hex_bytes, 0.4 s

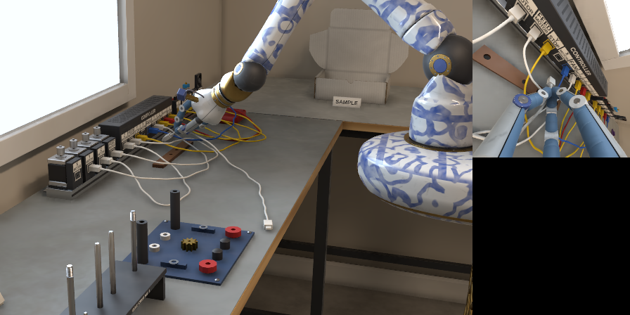R -128 457 1659, -66 61 44, 22 -40 89, 0, tips 0 -6 148, 5 3 149, -6 4 149. Base. Camera 527, 1 31 95, 100 -2 0

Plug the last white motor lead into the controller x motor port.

76087B65373889284CF61800800800800800800800800800800800800
